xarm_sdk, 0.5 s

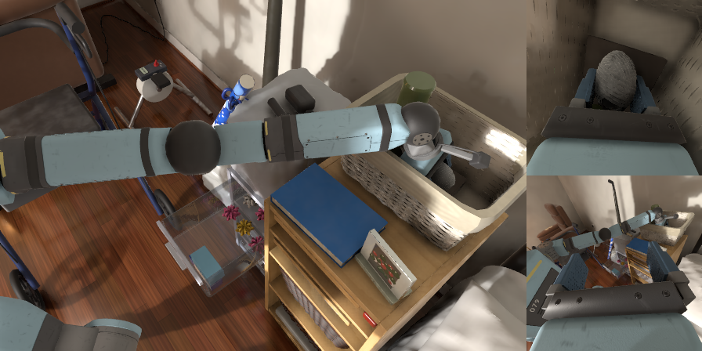R 595 -94 922, -5 100 -7, 100 4 -7, 94. L 913 528 546, 47 11 -88, -55 -74 -39, 52. Camera 626 -12 1190, -8 60 -79, 99 13 -1
right.set_servo_cartesian([594.7, -94.3, 921.5, -135.4, -84.4, 48.0])
right.set_gripper_position(850)
left.set_servo_cartesian([912.5, 528.1, 546.2, -156.2, -16.7, -43.5])
left.set_gripper_position(467)

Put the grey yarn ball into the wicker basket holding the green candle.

right.set_servo_cartesian([595.2, -93.9, 921.1, -135.2, -84.4, 47.8])
left.set_servo_cartesian([912.5, 528.0, 544.0, -156.2, -16.7, -43.5])
left.set_gripper_position(795)
